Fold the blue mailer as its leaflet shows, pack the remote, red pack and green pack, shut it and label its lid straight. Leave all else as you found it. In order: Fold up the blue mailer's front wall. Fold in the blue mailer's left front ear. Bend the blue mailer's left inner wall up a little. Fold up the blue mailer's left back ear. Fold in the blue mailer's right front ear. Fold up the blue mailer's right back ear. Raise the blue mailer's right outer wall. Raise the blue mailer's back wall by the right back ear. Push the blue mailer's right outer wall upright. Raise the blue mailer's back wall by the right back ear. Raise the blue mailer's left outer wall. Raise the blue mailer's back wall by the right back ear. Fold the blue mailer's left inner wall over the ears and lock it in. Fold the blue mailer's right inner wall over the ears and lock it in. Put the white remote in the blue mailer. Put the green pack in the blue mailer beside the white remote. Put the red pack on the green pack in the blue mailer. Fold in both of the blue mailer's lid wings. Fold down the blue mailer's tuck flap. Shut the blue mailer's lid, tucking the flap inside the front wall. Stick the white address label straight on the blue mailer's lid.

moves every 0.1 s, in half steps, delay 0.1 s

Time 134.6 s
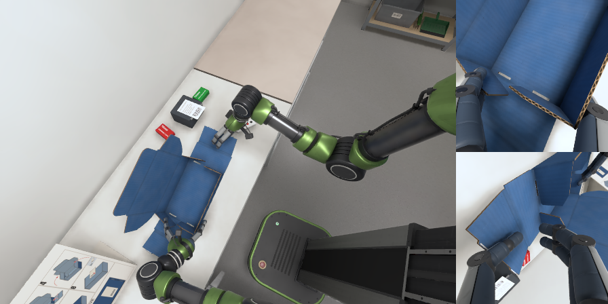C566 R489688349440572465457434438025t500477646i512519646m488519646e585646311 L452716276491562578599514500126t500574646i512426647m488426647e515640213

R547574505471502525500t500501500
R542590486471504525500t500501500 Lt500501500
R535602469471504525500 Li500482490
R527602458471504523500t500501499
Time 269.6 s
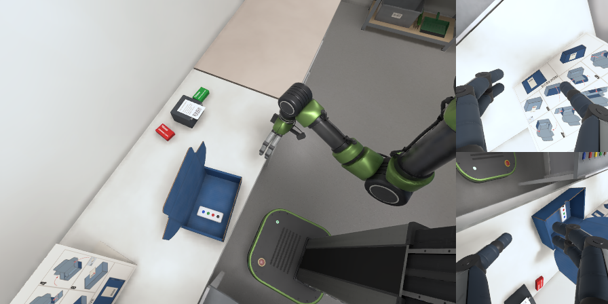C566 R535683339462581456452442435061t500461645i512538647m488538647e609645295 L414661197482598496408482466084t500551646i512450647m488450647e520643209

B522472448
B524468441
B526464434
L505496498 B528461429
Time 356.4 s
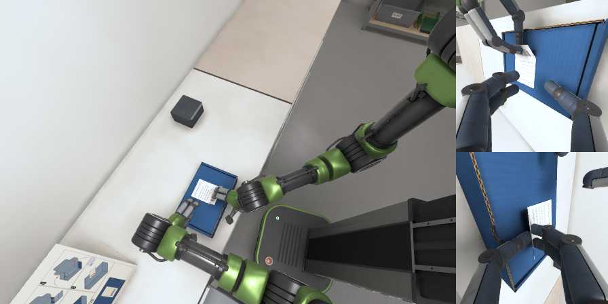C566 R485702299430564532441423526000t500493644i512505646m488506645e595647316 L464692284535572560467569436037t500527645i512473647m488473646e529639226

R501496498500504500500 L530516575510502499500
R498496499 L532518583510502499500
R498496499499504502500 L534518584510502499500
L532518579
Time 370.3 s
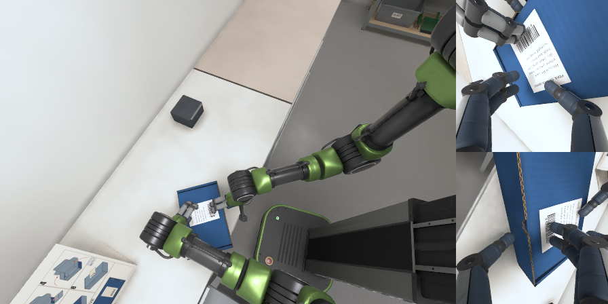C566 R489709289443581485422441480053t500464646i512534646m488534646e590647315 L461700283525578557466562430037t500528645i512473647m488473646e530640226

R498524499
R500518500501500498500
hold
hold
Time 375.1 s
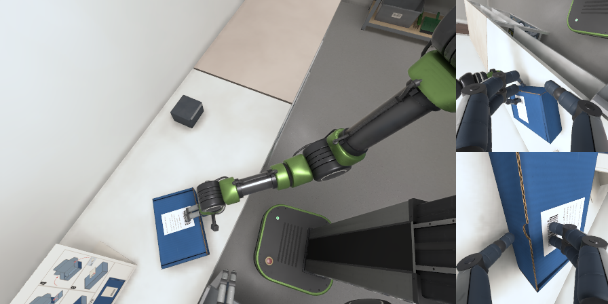C566 R464710282441579485423439480052t500464646i512534647m488534647e565642309 L496684231514565574490576435037t500528645i512473647m488473646e574646213

Ri500494500
R504516502m500493499
L500498500
hold
R502510501
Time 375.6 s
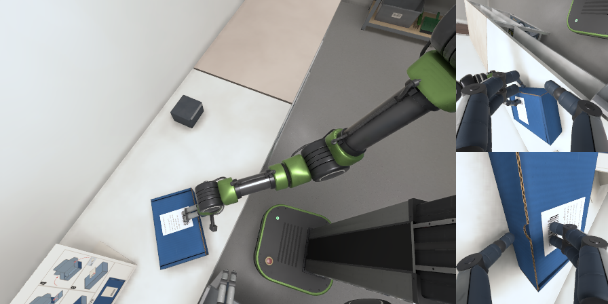C566 R463711282441579485423439480053t500464646i512534647m488534647e565641309 L496684231514565574490576435037t500528645i512473647m488473646e574646213

R502500501i500494499
R504488502m500493499
R505474503i500494499
R512456504
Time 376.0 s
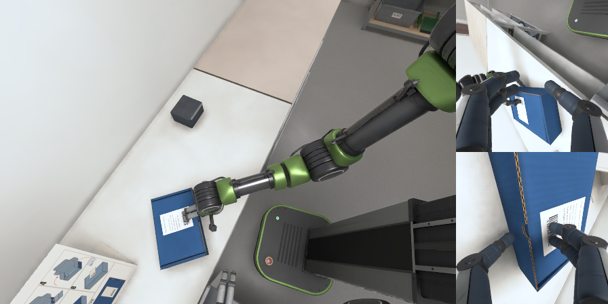C566 R463710282442580485422440480050t500464646i512531646m488531647e564641309 L495684231514565574490576435037t500528645i512473647m488473646e574646213

R518440505i500502500m500501500
R530434507i500505501m500505501
R540434510m500506501
R540446510i500503500m500504500
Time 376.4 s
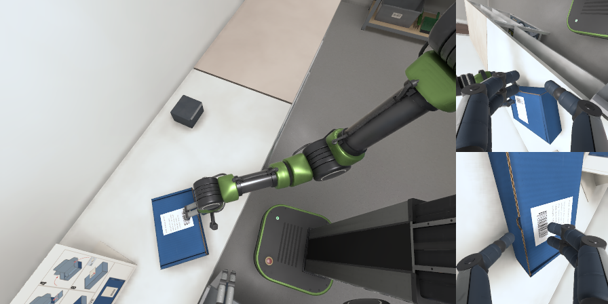C566 R466701283443581486422441480050t500464646i512532647m488531647e567642309 L496684231514565574490576435037t500528645i512473647m488473646e574646213

R527464508
Ri500501500
hold
hold
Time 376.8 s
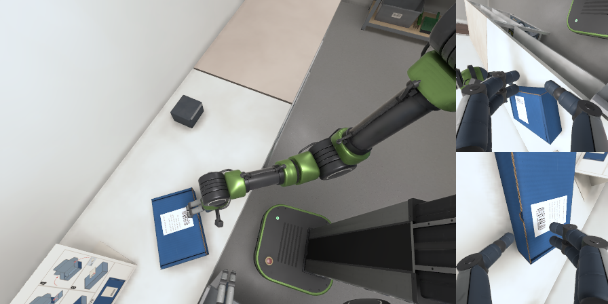C566 R470696284443581486422441480053t500464646i512534647m488534646e571644310 L496684231514565574490576435037t500528645i512473647m488473646e574646213

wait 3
R504500502
R505498503
hold
hold
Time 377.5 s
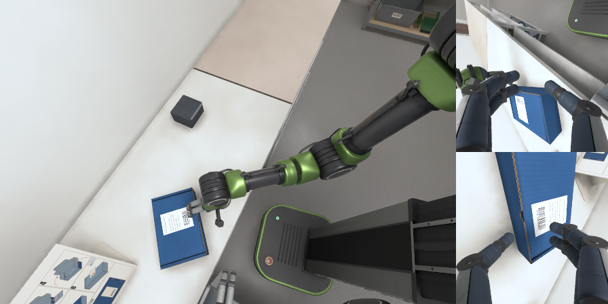C566 R470696284443581486421441480053t500464646i512534647m488534646e572644310 L496684231514565574490576435037t500528645i512473647m488473646e574646213

hold
hold
R478490495
R452480488
R421478478
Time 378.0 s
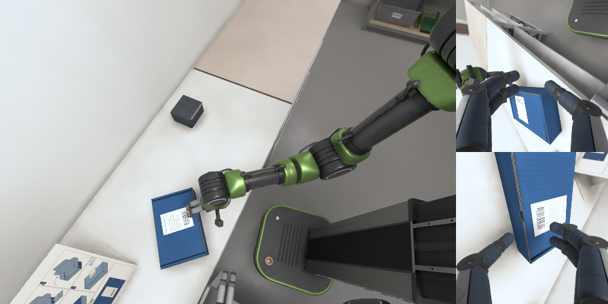C566 R469695284443581486422441480053t500464646i512534647m488534646e571644310 L496684231514565574490576435037t500528645i512473647m488473646e574646213

R401482469
R384488462
R378494457
R380498457
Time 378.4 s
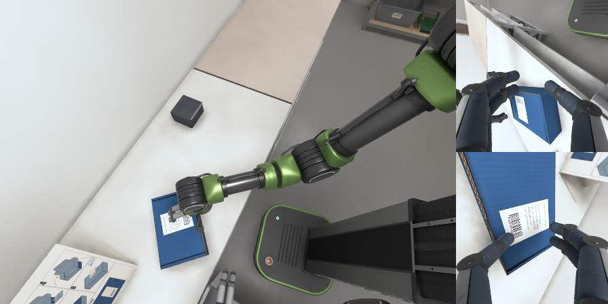C566 R450693278443581486421441480053t500464646i512534647m488534646e552636305 L495684231514565574490576435037t500528645i512473647m488473646e574646213

R389502461
R408514468
R431524476
R459530487
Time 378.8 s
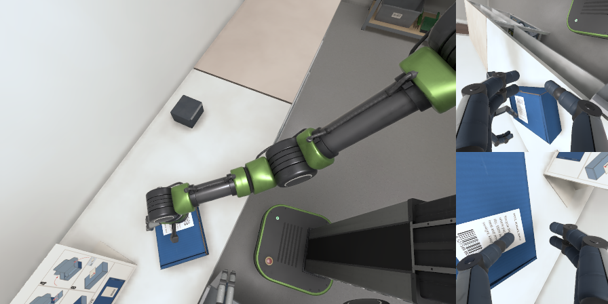C566 R435694273443581486421441480053t500464646i512534647m488534646e538626301 L495684231514565574490576435037t500528645i512473647m488473646e574646213

R482530495
R496526500
R502524501
R504518502
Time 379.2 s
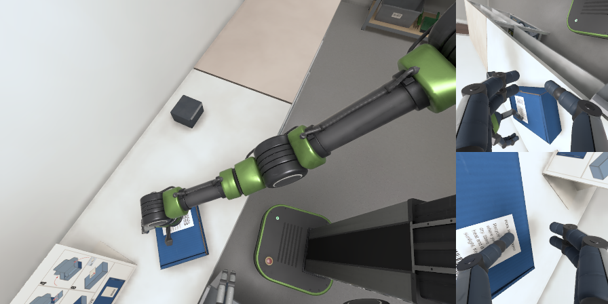C566 R431699272443581486421441480053t500465646i512534647m488534646e529618298 L496684231514565574490576435037t500528645i512473647m488473646e574646213

R504518502
hold
R504514502t500494501
Rt500492501
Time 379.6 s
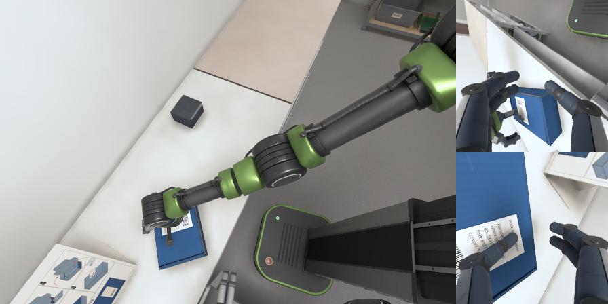C566 R431700272443581486421441480047t500471644i512534647m488534646e528616298 L496684231514565574490576435037t500528645i512473647m488473646e574646213

Rt500490502
Rt500489502
Rt500487502
Rt500486502
Rt500485502
Rt500484502
Rt500483502
R505510503t500483502
R504502502t500482502
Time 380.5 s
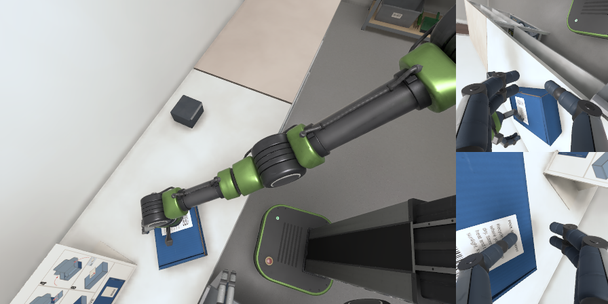C566 R431700272443581486421441480048t500469644i512534647m488534646e527615298 L496684231514565574490576435037t500528645i512473647m488473646e574646213

R504492502t500482502
R504478502t500482502
R504464502t500484501
R504446502
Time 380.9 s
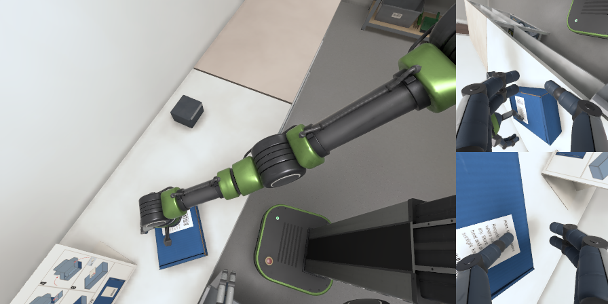C566 R430698271443581486421442480056t500461646i512534647m488534646e528616298 L495684231514565574490576435037t500528645i512473647m488473646e574646213

R504432502t500498500
R504442500t500510499
R504464500t500513499
Rt500511499
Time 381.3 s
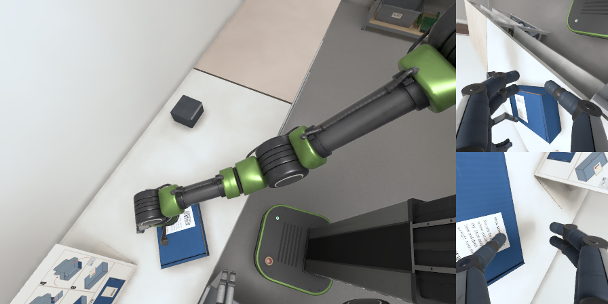C566 R431690272443581486421441480064t500453647i512534647m488534646e531619299 L496684231514565574490576435037t500528645i512473647m488473646e574646213

hold
hold
hold
hold
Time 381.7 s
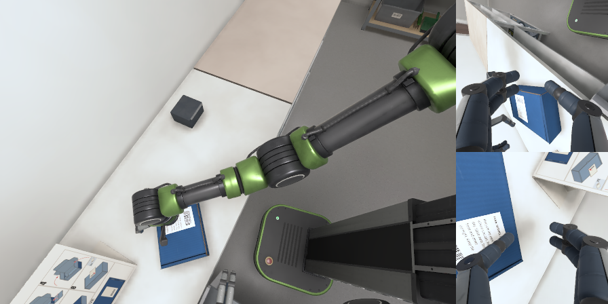C566 R431688271443581486421442480053t500464646i512534647m488534646e531620299 L496684231514565574490576435037t500528645i512473647m488473646e574646213

hold
R504498502
hold
R503498504
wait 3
R516490518t500496500i500504500m500505500 Lt500504500i500496500m500496500
R529480534t500488500i500513500m500513500 Lt500513500i500487500m500487500
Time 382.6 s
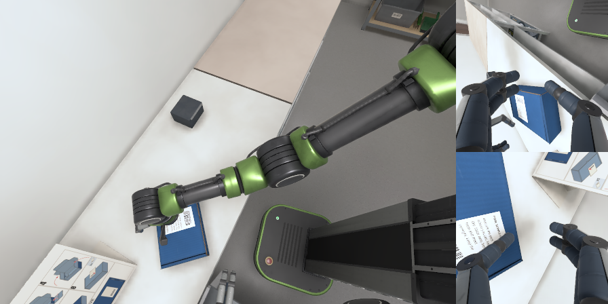C566 R431688272443581486421441480053t500464646i512534647m488534646e531620299 L496684231514565574490576435037t500528645i512473647m488473646e574646213

R542474548499498502500t500480500i500520500m500521500 Lt500521500i500479500m500479500
R550472554497496501500t500482500i500519500m500519500 Lt500525500i500475500m500475500
R560474565496494503500 Lt500519500i500480500m500480500
R574478574494490503500
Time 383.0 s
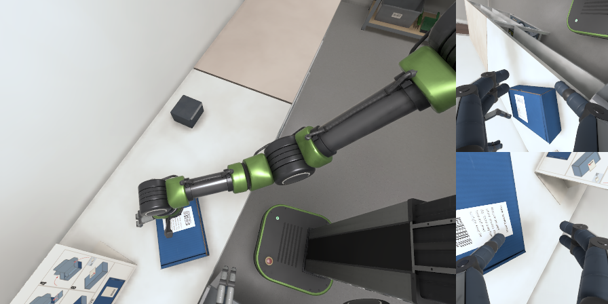C566 R435685277443581485422441480089t500447646i512552647m488553647e538626303 L496684231514565574490576435077t500548646i512454647m488454647e574646213

R590484581491484504500
R604488589488480505500t500499500
R613492589487478507500
R618496589487476507500
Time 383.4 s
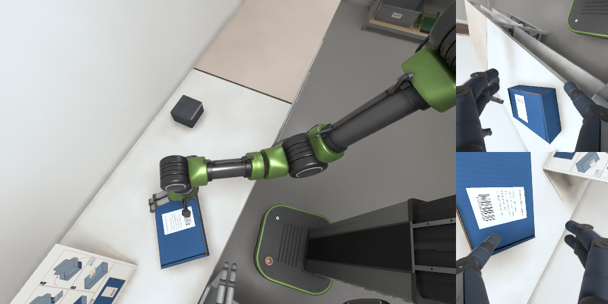C566 R448682289443579477425439477098t500442646i512557647m488557647e552636310 L496684231514565574490576435098t500558646i512443647m488443647e574646213

R621500588489476508500
R622502586488476509500
R623504583488476509500
R623504580488476509500
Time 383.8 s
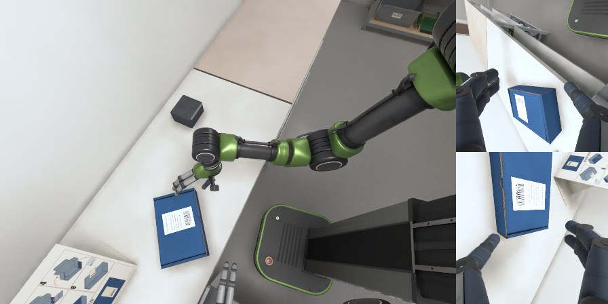C566 R468682305444574463432433471099t500442646i512557647m488557647e575645318 L496684231514565574490576435099t500558646i512443647m488442647e574646213

R624504578490478510500
R625504577490478510500
R626506573492480511500
R627506571492480511500
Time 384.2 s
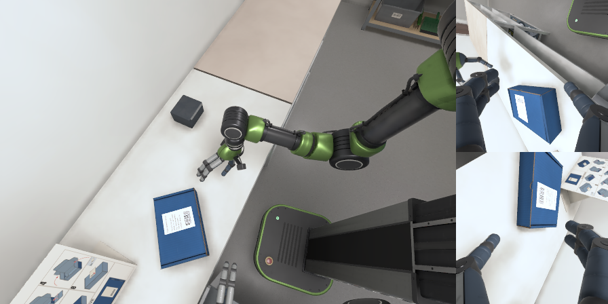C566 R485682316445569453438428468099t500442646i512557647m488557647e588647318 L496684231514565574490576435099t500558646i512443647m488442647e574646213

R628506570494480511500
R628506565494480511500
R629504563495482509500
R627504560495484509500
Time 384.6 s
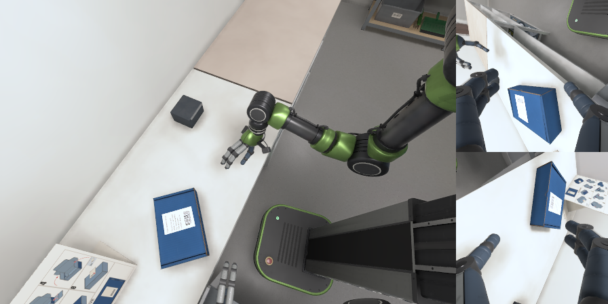C566 R505683327446563444447423464099t500442646i512557647m488557647e602646313 L496684231514565574490576435099t500558646i512443647m488442647e574646213

R616502551498486508500
R598502542499490506500
R567502527
R537502516500496500500
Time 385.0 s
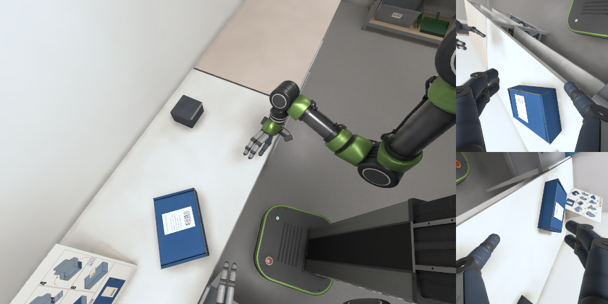C566 R524684335448559439453420462099t500442646i512557647m488557647e607645305 L496684231514565574490576435099t500558646i512443647m488442647e574646213

R515500506
hold
hold
hold
